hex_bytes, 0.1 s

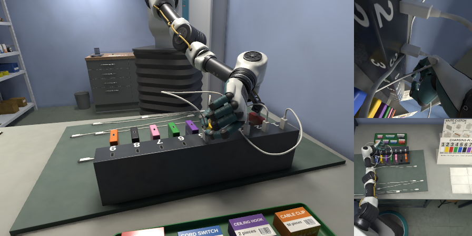R 49 200 399, -86 47 -19, 23 2 -97, 0, tips 12 36 105, 20 57 109, 6 45 64, -10 42 57, -22 42 51. Base. Camera 347, -1 39 92, 100 2 0

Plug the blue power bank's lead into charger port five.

7FD7F77FE800800800E128047DD8077F68308018008008008017F7814800800800800800800
